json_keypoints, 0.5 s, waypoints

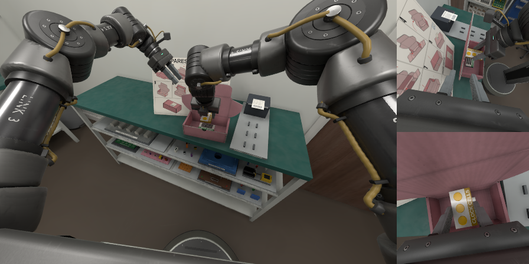R 618 18 103, 44 -8 -89, -17 -99 0, 48. L 699 163 229, -11 -66 -74, -98 18 -2, 35. Base. Head 6 46. Camera 130 7 484, 70 8 -71, 11 -99 0
{"right": {"points": [565.3, 27.2, 210.3, 623.8, 51.6, 102.8, 612.3, -15.6, 103.0]}, "left": {"points": [712.4, 242.3, 318.4, 672.6, 168.0, 228.8, 726.4, 158.2, 229.7]}, "base": [0.0, 0.0, 0.000], "head": [0.107, 0.796]}

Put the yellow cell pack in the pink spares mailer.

{"right": {"points": [570.3, 28.0, 180.3, 628.3, 50.0, 72.7, 617.7, -13.0, 73.1]}, "left": {"points": [713.0, 244.3, 316.9, 673.2, 169.9, 227.4, 726.9, 160.1, 228.3]}, "base": [0.1, 0.0, 0.000], "head": [0.113, 0.793]}
